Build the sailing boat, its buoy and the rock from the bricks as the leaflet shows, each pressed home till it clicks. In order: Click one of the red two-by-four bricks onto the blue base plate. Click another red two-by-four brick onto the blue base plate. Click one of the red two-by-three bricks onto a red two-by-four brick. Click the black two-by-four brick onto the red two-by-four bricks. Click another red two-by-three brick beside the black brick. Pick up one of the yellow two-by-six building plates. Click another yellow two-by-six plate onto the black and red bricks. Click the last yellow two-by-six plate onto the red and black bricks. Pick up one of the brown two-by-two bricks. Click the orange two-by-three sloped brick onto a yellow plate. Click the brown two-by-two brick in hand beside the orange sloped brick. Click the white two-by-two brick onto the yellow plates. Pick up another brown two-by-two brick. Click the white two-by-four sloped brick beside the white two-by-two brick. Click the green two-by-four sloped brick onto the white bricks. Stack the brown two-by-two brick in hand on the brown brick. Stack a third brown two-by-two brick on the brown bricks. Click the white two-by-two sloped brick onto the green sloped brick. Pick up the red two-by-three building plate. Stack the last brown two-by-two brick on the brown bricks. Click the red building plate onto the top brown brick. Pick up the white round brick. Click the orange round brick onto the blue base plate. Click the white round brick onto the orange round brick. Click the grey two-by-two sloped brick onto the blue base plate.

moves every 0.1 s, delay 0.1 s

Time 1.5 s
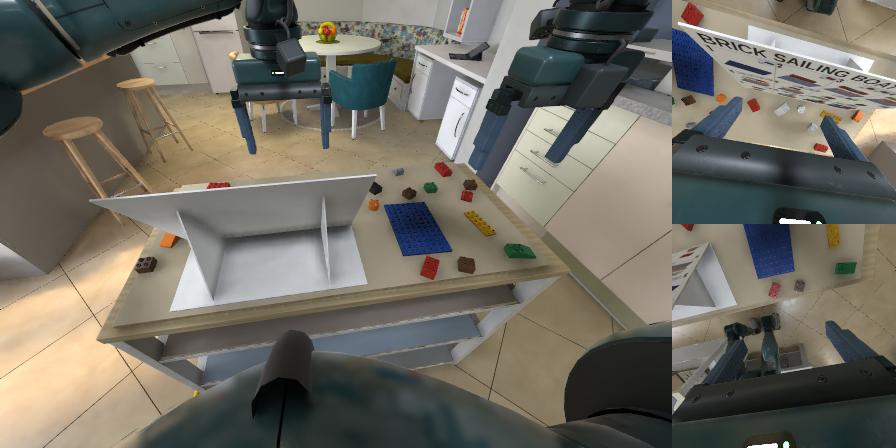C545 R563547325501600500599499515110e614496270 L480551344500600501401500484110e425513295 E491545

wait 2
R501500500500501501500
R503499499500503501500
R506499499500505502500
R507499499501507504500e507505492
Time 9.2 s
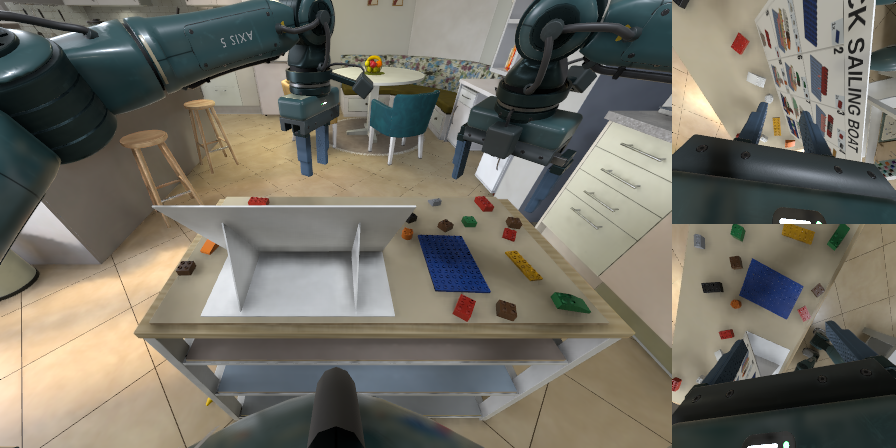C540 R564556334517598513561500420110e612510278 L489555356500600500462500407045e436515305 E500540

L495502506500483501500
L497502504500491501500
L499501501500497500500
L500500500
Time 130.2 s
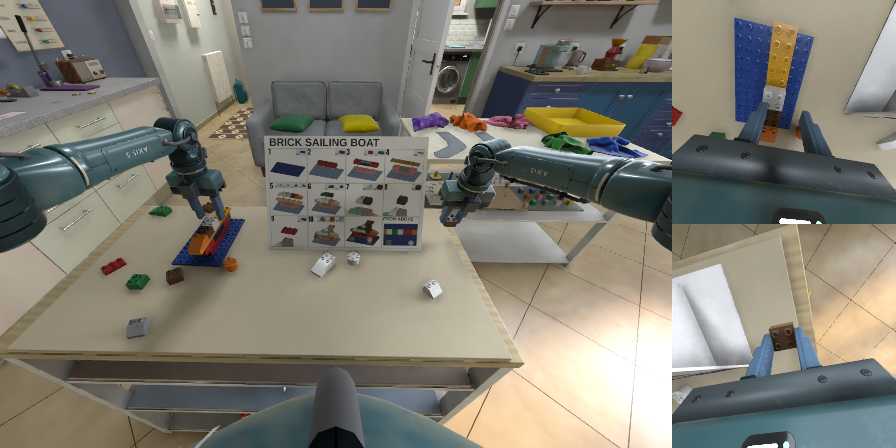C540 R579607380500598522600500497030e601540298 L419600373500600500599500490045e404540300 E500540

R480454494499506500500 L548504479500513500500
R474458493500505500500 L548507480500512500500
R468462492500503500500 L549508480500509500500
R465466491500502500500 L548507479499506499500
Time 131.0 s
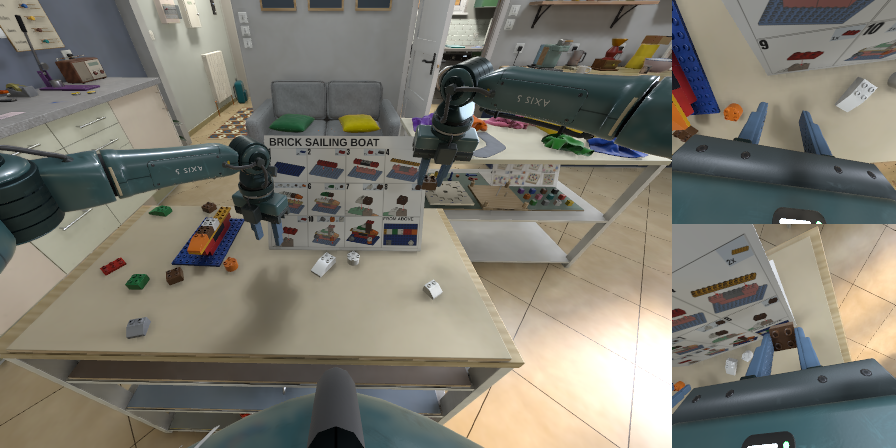C540 R550573372504598521598500481030e592520299 L464605355499600500592501462045e411539303 E500540

R473484493500505500500 L548508480500512499500
R484491496500503500500 L547507483500513500500
R493496498500501501500 L544508490500512500500
L537510500500510500500
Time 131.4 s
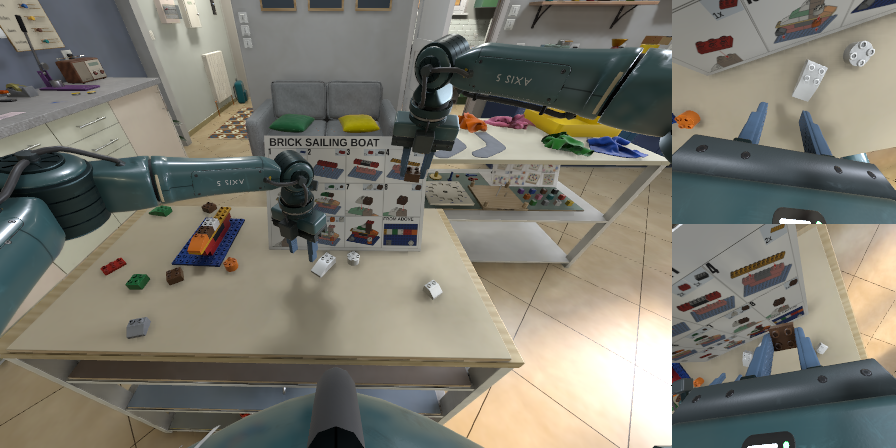C540 R542568370505598521597500476030e587517300 L482608348500600501585501447045e419540307 E500540

L524510509500506500500
L511508515
L503507511500501499500
L501506504
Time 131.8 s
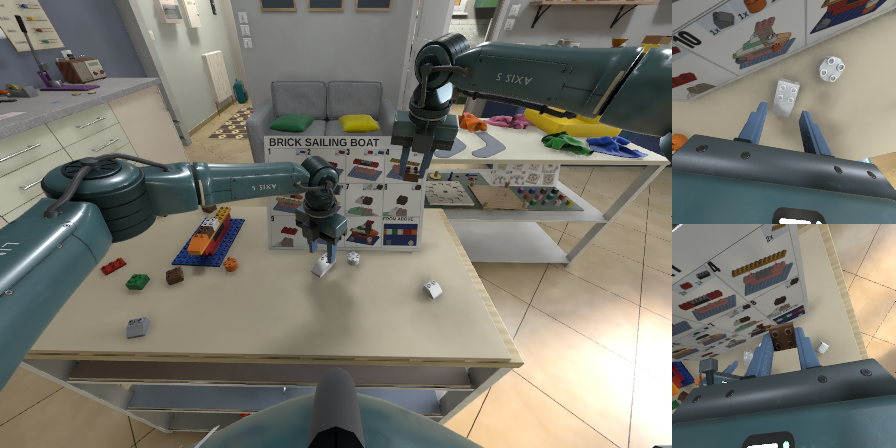C540 R542568370505598521597500476030e587517300 L491612352499600500581501441045e430543310 E500540

hold
L500501500
hold
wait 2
L500510500
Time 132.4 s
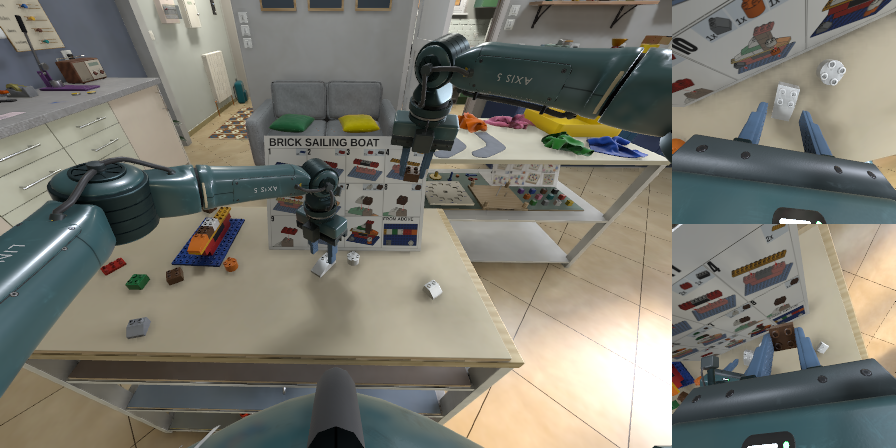C540 R542568370505598521597500476030e587517300 L491614352500600500581500441045e431545310 E500540

L499520499500501500500
L499520499
L500514500500500500460
L501508500500500500460
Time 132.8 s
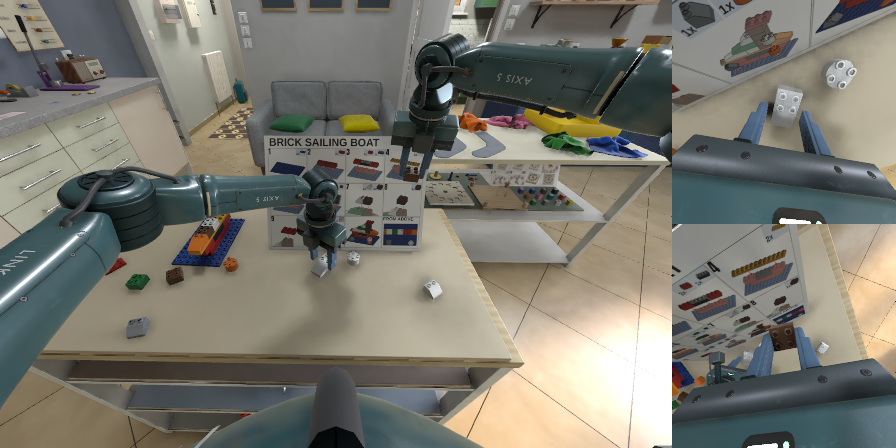C540 R542568370505598521597500476030e588517300 L491620352500600500580500440045e432548309 E500540

L500502500500500500460
L500500500500500500467
hold
hold
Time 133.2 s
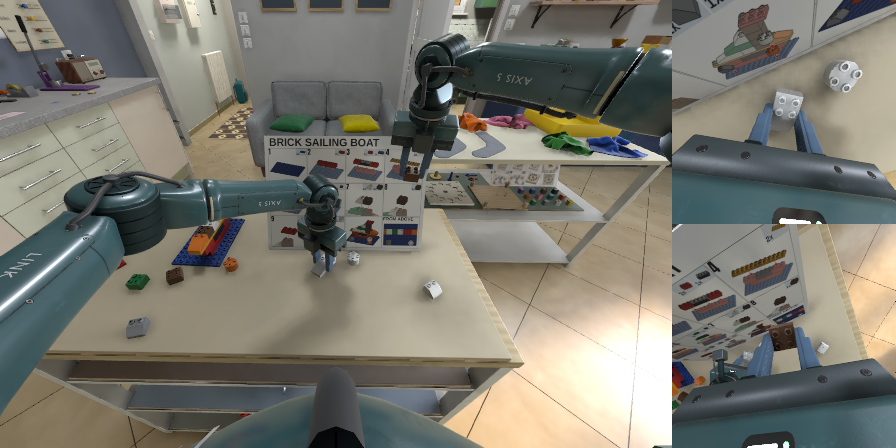C540 R542568370505598521597500476030e587517300 L491622352500600500580500440030e432549309 E500540

L500498500
L500491500
L499483501500502500500
L496479501500512500500
L493480501500523500500
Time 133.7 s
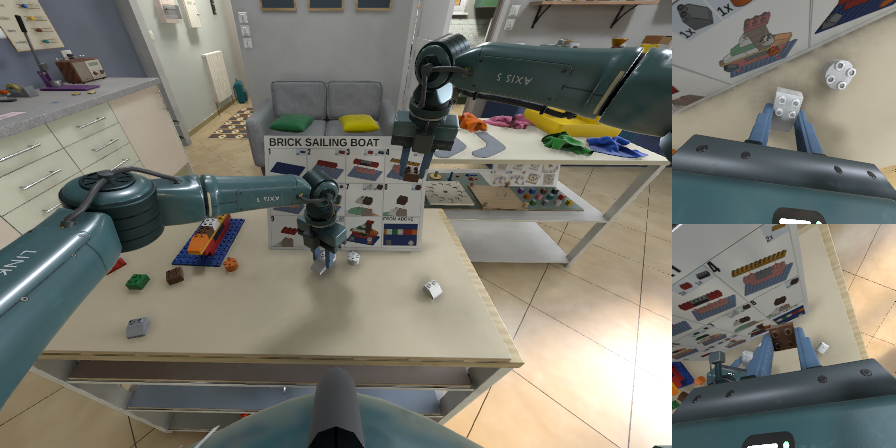C540 R542568370505598521597500476030e587517300 L491618352500600500579500439030e431547310 E500540

L490483502500529500500
L490486503500531500500
L490488503500531500500
L492489502500531500500e494492499
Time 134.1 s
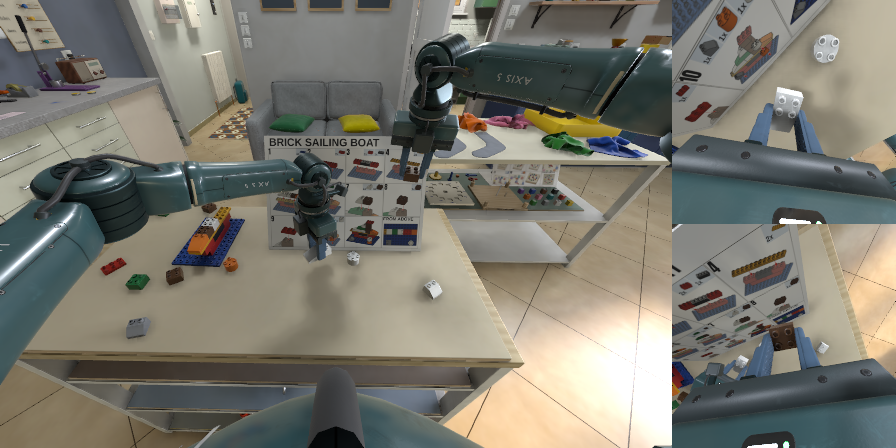C540 R542568370505598521597500476030e587517300 L487610353500600500549500413030e428543309 E500540

L492490502500532500500e495493499
L492491502500532500500e495494499
L493492501499531500500
L493491501500531500500
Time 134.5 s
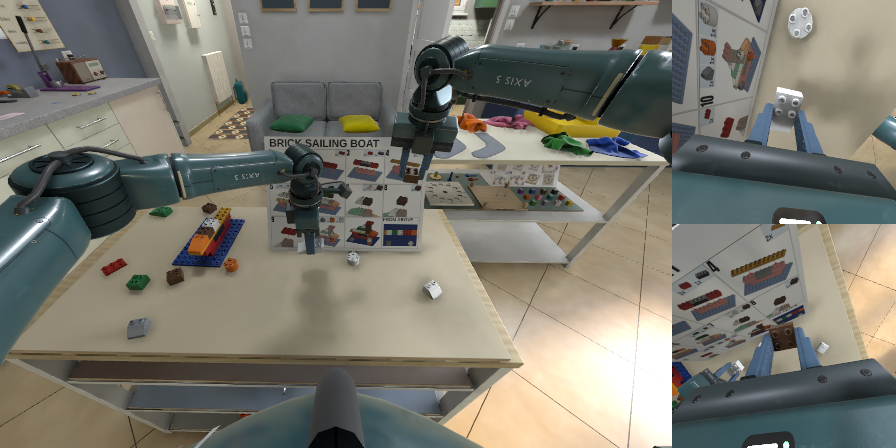C540 R542569370505598521597500476030e588517300 L484606354500600500503500400030e425541308 E500540

L493492502500531500500
L494492502500531500500
L494492502500531499500
L494492501500531500500
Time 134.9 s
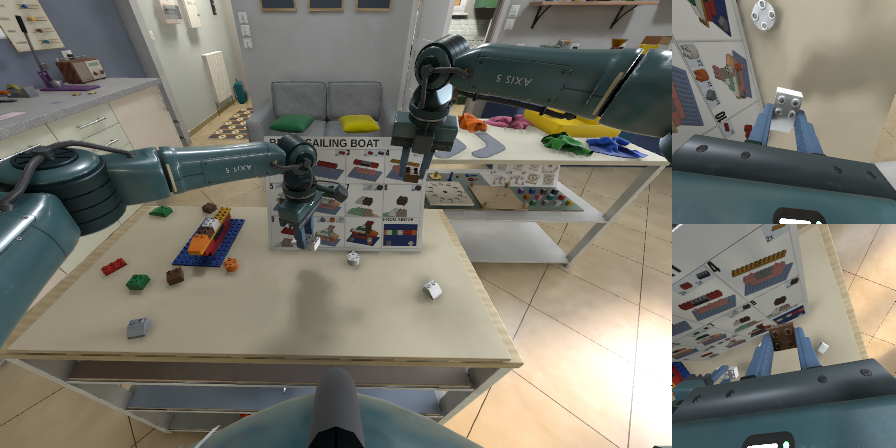C540 R542568370505598521597500476030e588517300 L481603355500600500458500409030e423539308 E500540

L494492501500525500500
L494493502500518500500
L496496501500510500500
hold
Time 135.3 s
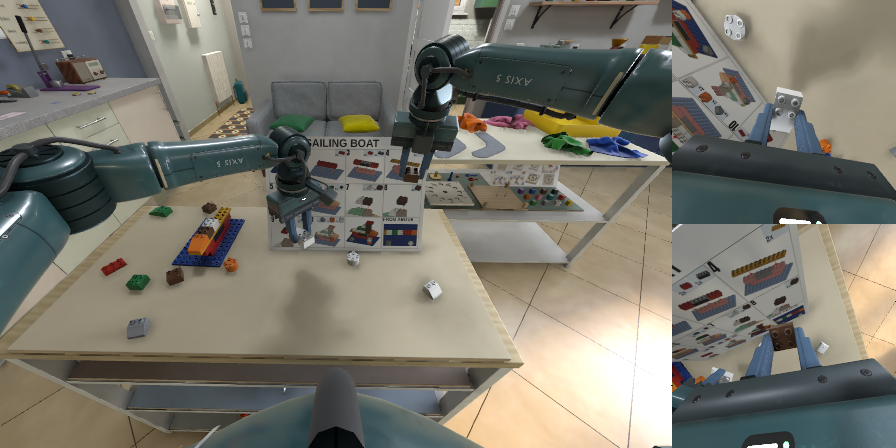C540 R542568370505598521597500476030e588517300 L478599355500600500427500432030e421538307 E500540

hold
hold
B500501500
B499503498
B498505495
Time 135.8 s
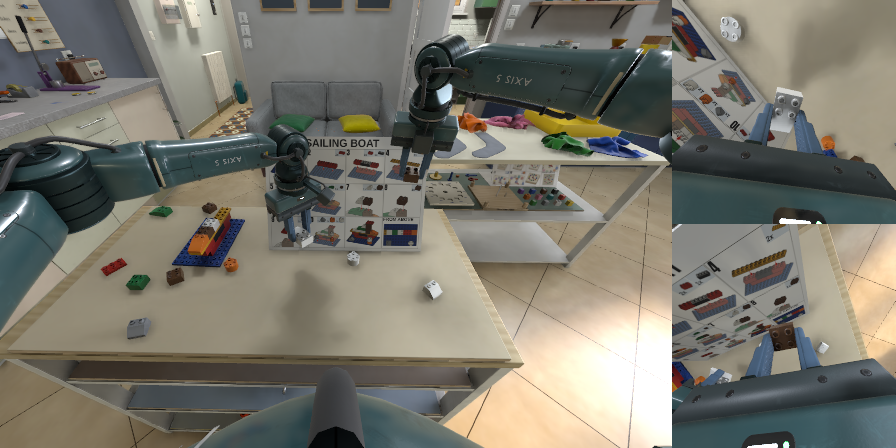C540 R542569370505598521597500476030e587517300 L478599355500600500425500434030e420538307 E500540

B497508493
B496511491
B494514488
B493516485
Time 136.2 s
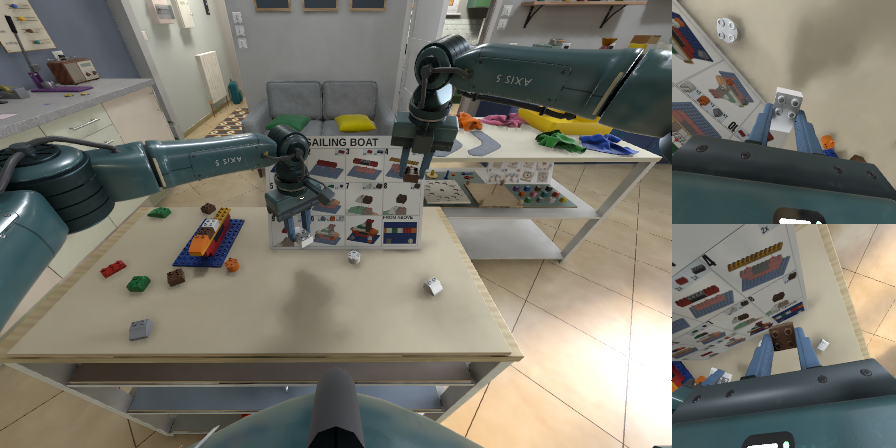C540 R542569370505598521597500476030e588517300 L478599355500600500425500434030e420538307 E500540

B493519483
B493521482
B492523480
B490526477
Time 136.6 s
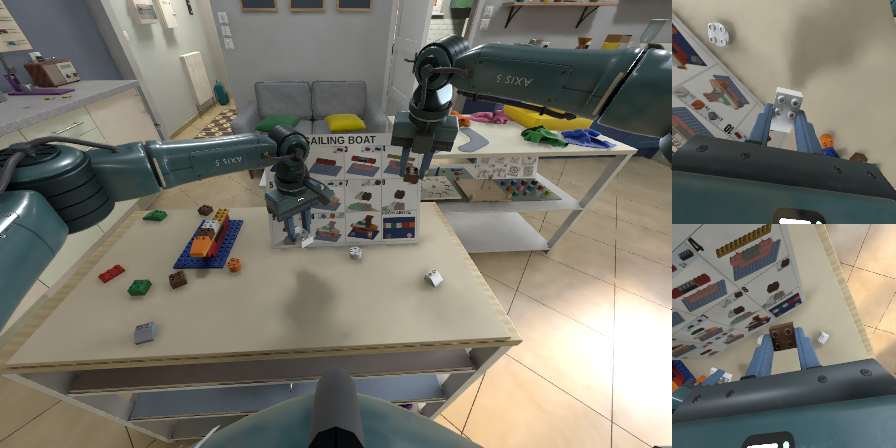C540 R542569370505598521597500476030e588517301 L478599355500600500425500434030e421538307 E500540

B489528475
B489530474
B489532472
B489533471
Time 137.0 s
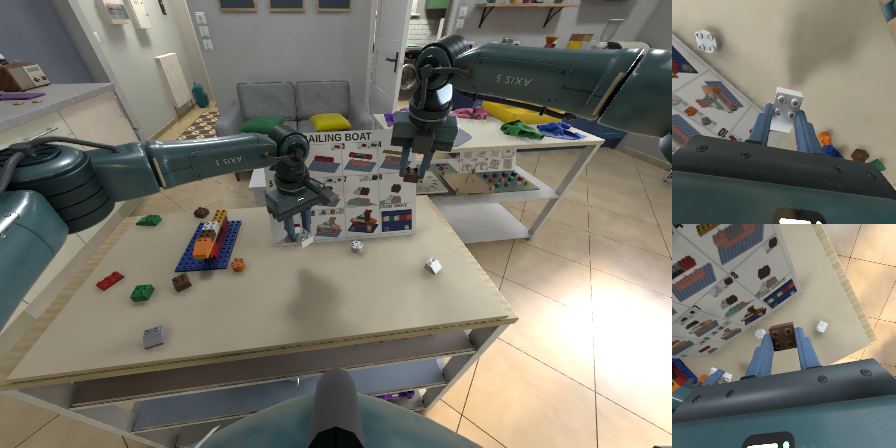C540 R542568370505598521597500476030e588517302 L478599355500600500425500434030e421538307 E500540

B488534470
B487536469
B486537467
B486538466
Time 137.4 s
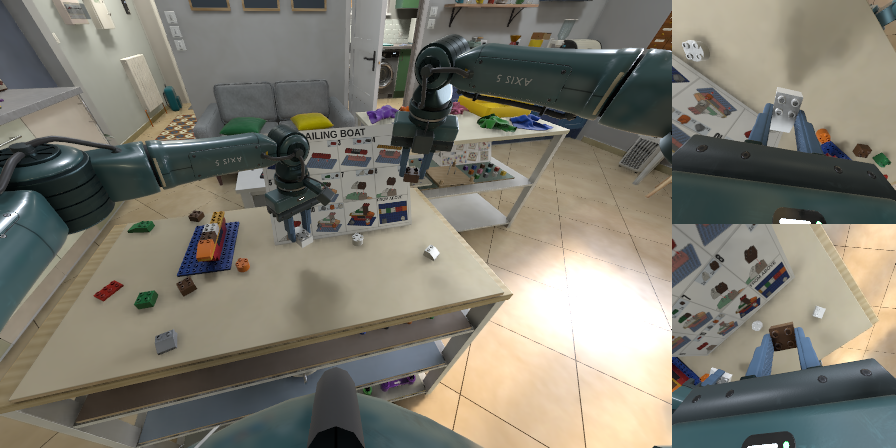C540 R542569370505598521597500476030e589517302 L478599355500600500425500434030e421538307 E500540

B487539466
B487540466
B486540466
B486539465
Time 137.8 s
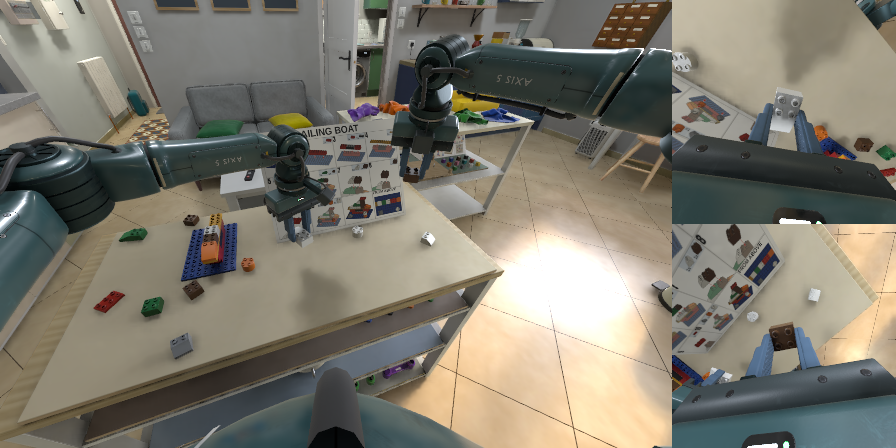C540 R542569370505598521597500476030e589517302 L478599355500600500425500434030e422538307 E500540

B486539465
B486540465
B486539466
B486538467
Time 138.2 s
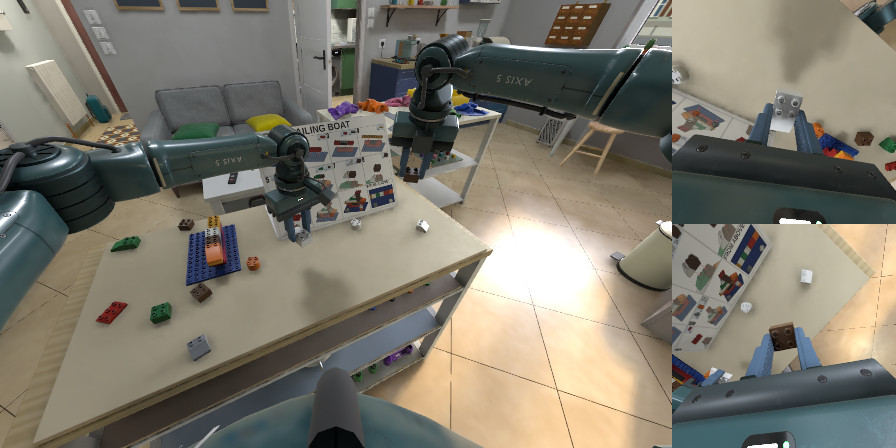C540 R542569370505598521597500476030e589517302 L478599355500600500425500434030e421538307 E500540

B487537467
B487537468
B487536469
B488534470
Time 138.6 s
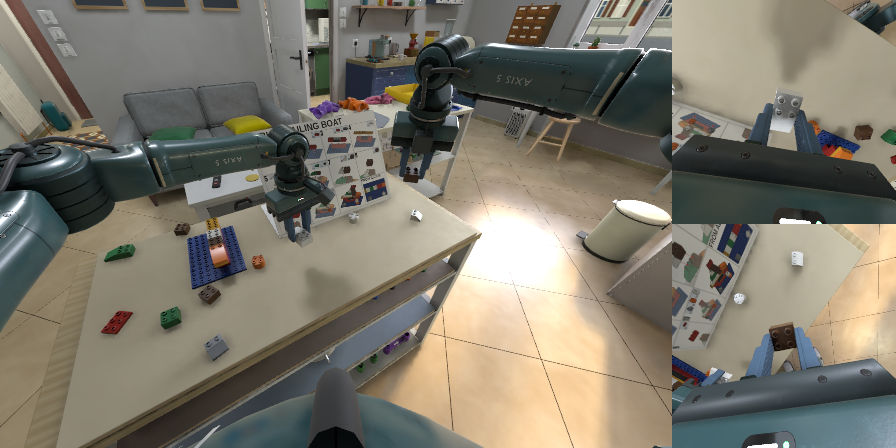C540 R542569370505598521597500476030e589517302 L478599355500600500425500434030e421538307 E500540

B489532471
B489530473
B489528475
B490527477
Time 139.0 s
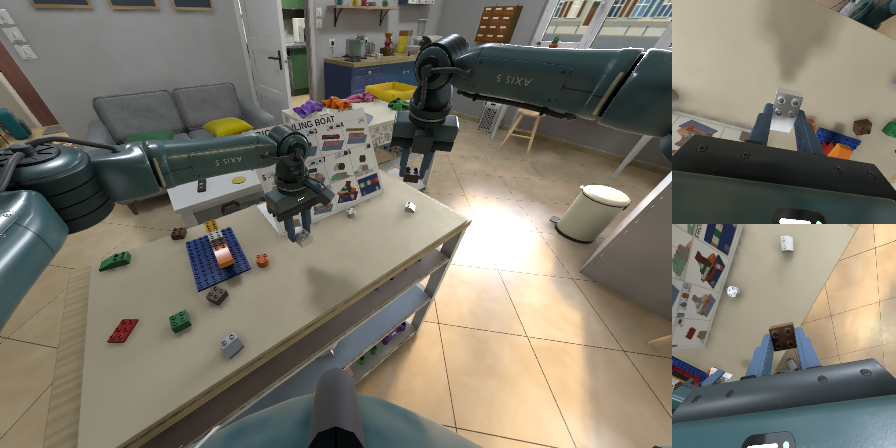C540 R542569370505598521597500476030e588517302 L478599355500600500425500434030e421538307 E500540

B491525479
B492522481
B493520483
B494517485
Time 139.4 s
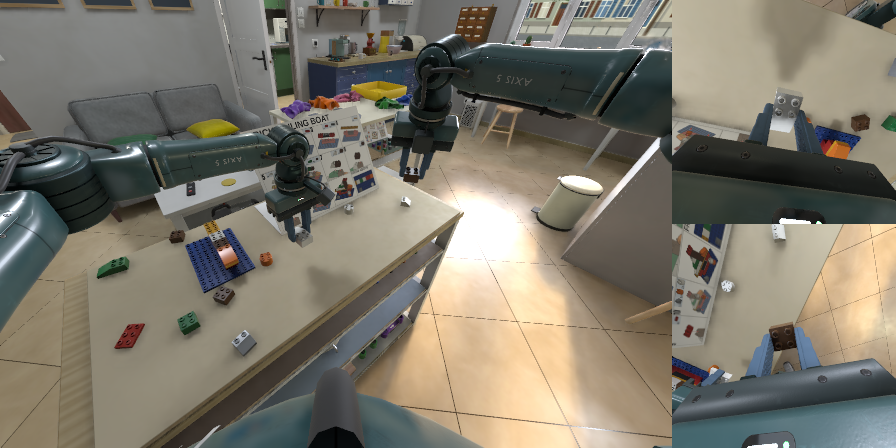C540 R542568370505598521597500476030e588517301 L478599355500600500425500434030e421538307 E500540

B494515487
B495512489
B496509491
B498506494
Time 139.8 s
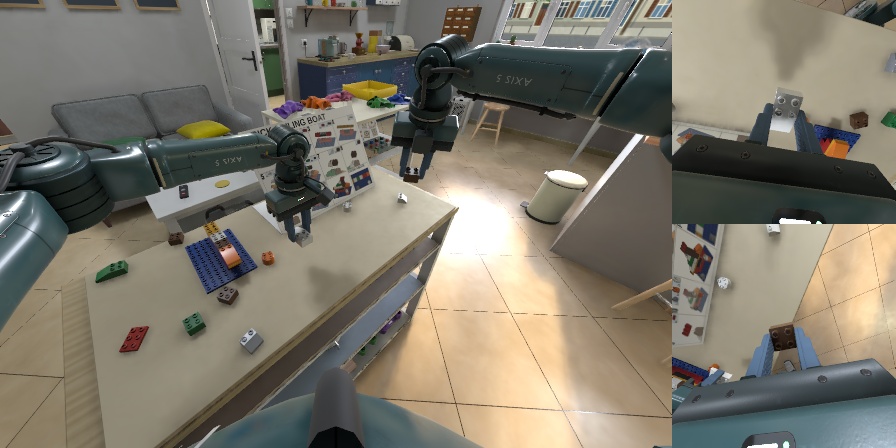C540 R542568370505598521597500476030e588517301 L478599355500600500425500434030e421538307 E500540

B499504497
hold
hold
hold
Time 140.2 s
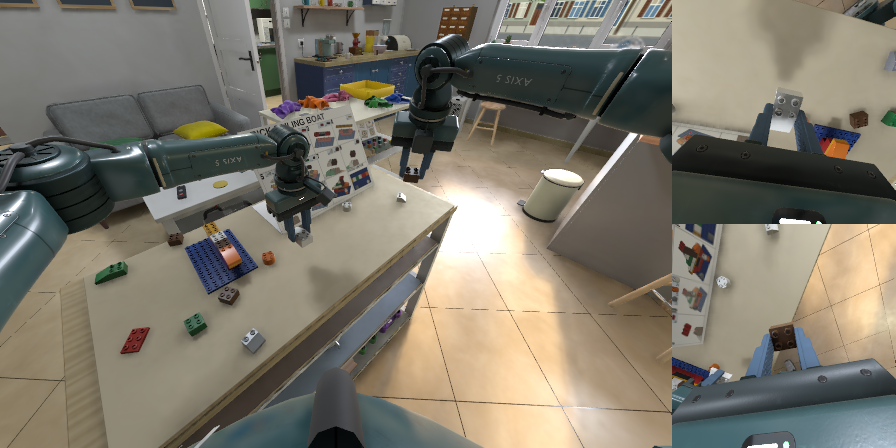C540 R542568370505598521597500476030e588517300 L478599355500600500425500434030e421538307 E500540

L491500503
L480499506
L465499511
L455498514
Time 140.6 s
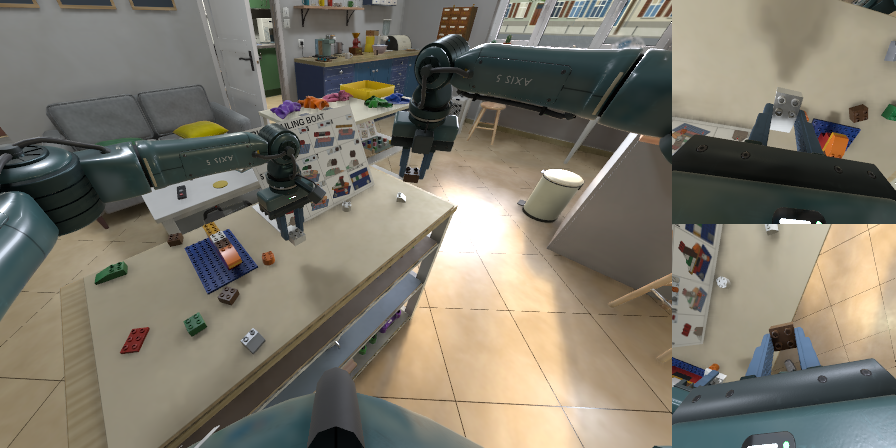C540 R542568370505598521597500476030e588517300 L472599357500600500425500434030e418538306 E500540

L449499516
L447499517500501500500
L447498517
L448498517
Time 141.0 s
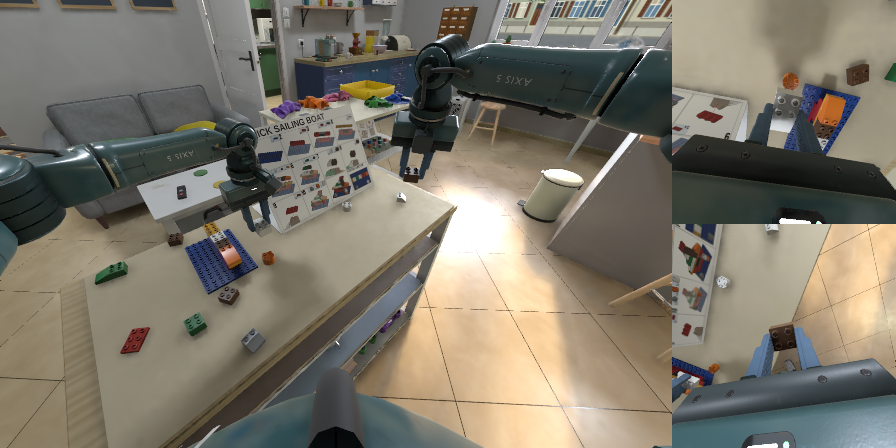C540 R542568370505598521597500476030e588517300 L449598364500600500425500434030e408539302 E500540

L448498516
L448499516
L449502516
L454507515501501501500
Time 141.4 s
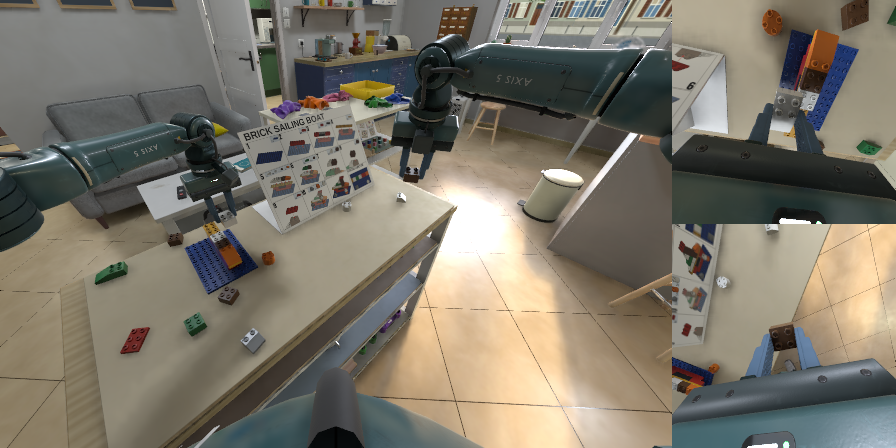C540 R542568370505598521597500476030e588517300 L423598371500600499425500434030e403540300 E500540

L468514510
L483519504
L494515501
L498509500
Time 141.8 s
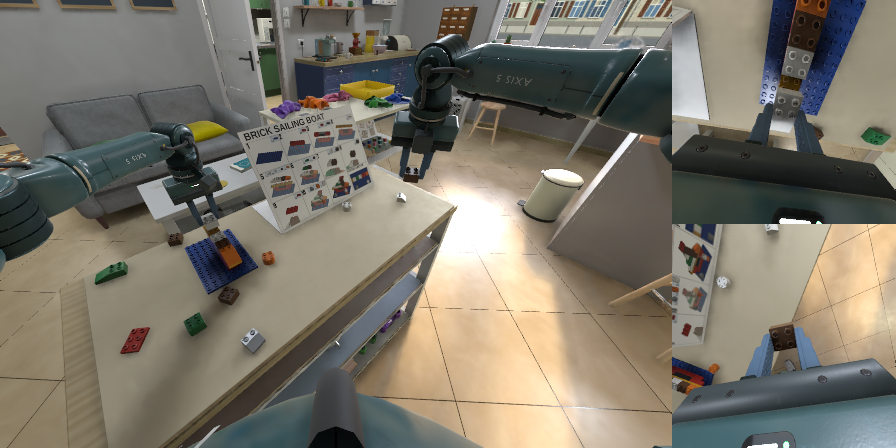C540 R542569370505598521597500476030e588517300 L414605374500600500424500435030e404544300 E500540

hold
L500501500
hold
hold
hold
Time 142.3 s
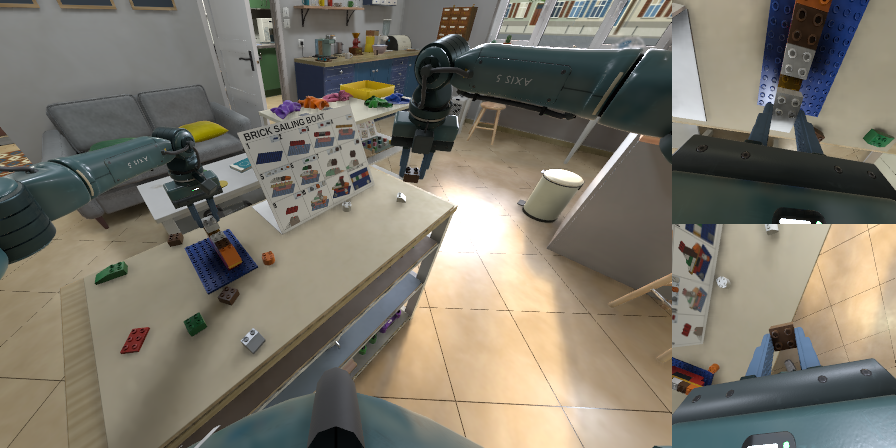C540 R542568370505598521597500476030e588517300 L414605374499600500424500435030e404544300 E500540

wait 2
L505504494
L508507489
L506506491
L503504496
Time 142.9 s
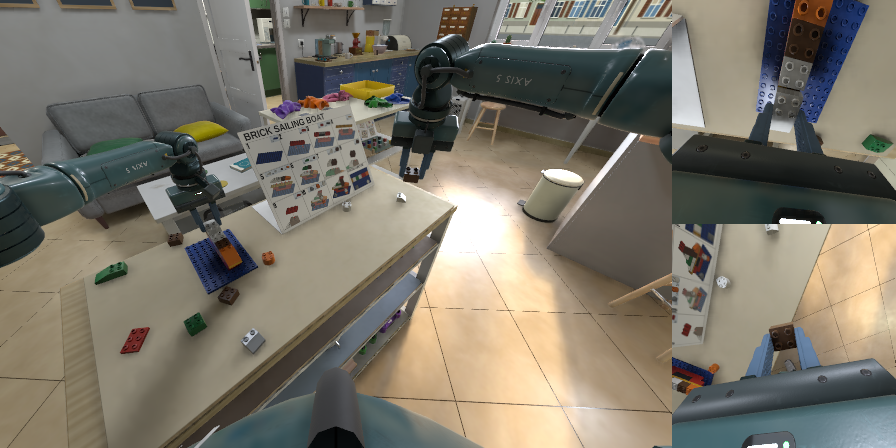C540 R542568370505598521597500476030e588517300 L416607371499600500424500435030e401544298 E500540

L501505499499500500500
L500506500
hold
hold
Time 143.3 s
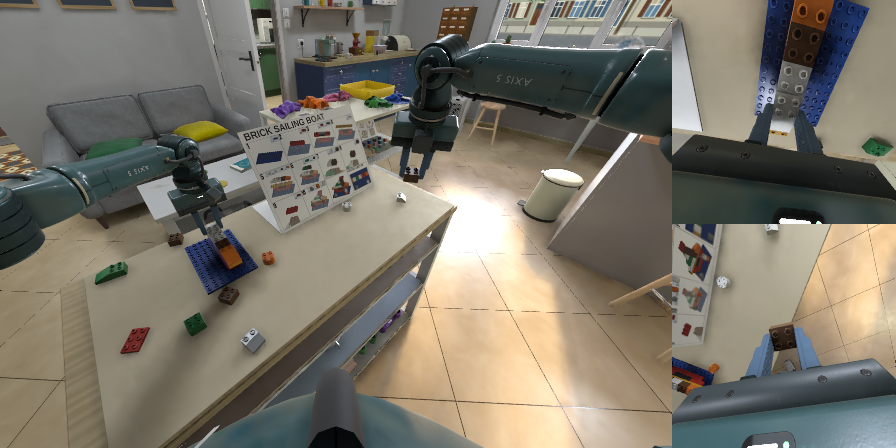C540 R542568370505598521597500476030e587517300 L416609371499600500424499435030e401545298 E500540

L500503500
hold
L500504500
L500507500
L500511500
L500514500
L500517500
hold
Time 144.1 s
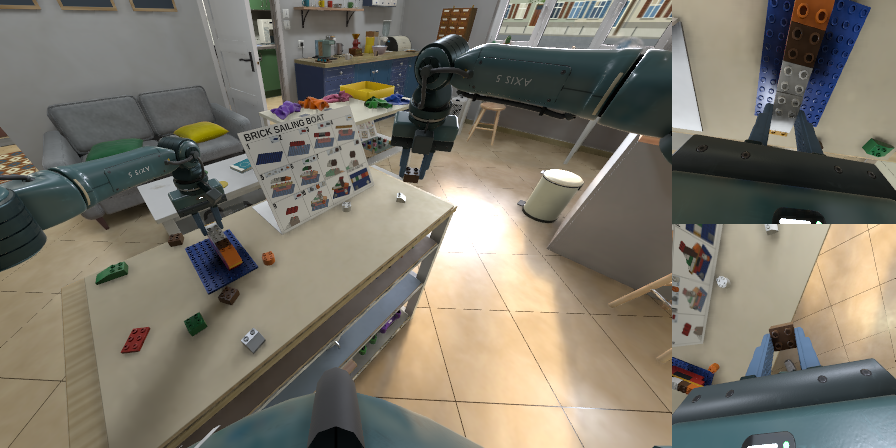C540 R542568370505598521597501476030e587517301 L416610371499600500424500435030e401546299 E500540

hold
hold
L500507500
L500501500499500500510
L500500500
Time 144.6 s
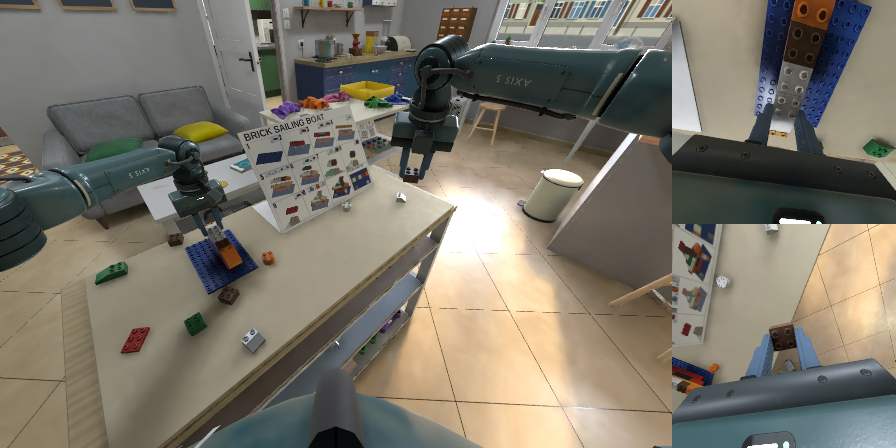C540 R542569370505598521597500476030e587517300 L416610371499600500424499435031e401546298 E500540

L501498500
hold
L500498500
L500492500
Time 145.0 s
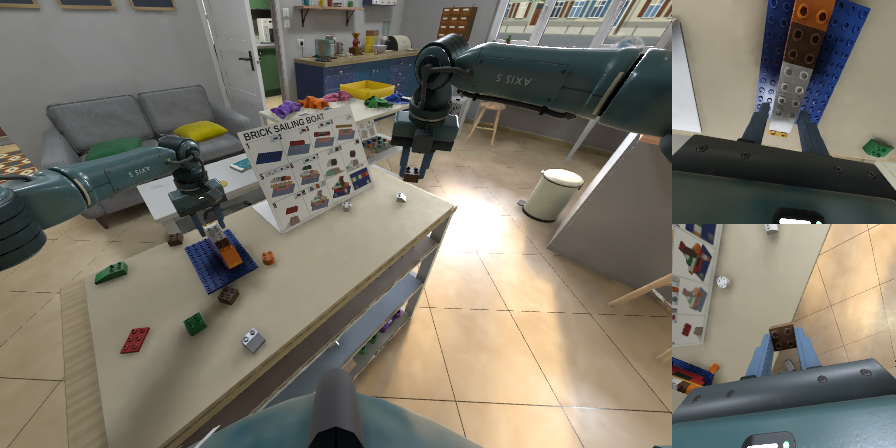C540 R542568370505598521597500476030e588517300 L416609371499600499424499435040e401545298 E500540

L498484499500499500500
L489476495501492500500
L477473490500484499505e483483488
L466476486500477499500e478484483
